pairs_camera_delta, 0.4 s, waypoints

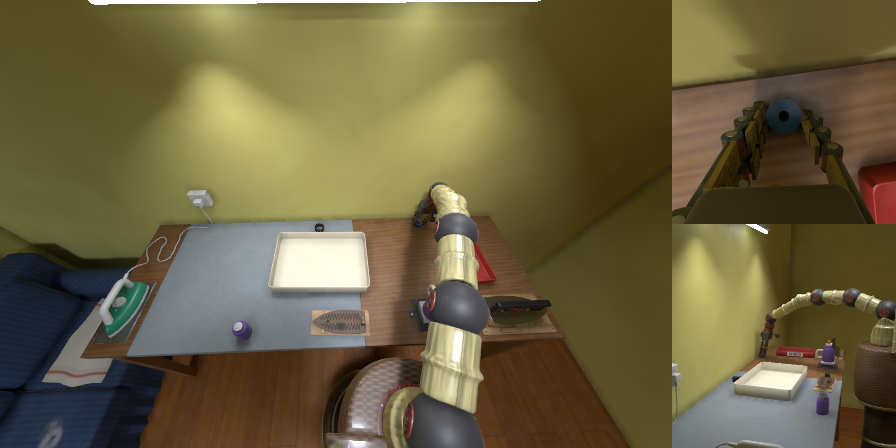R 459 -12 1233, 1 47 88, 100 4 -4, 41. Base. Camera 967, 0 -64 -77

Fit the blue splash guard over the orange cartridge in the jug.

position x=-1 y=-23 z=-34 rotation rx=-0.1 ry=+0.3 rz=+0.4 grip=-8 | base forward=+0 left=+0 turn_left=+0.0
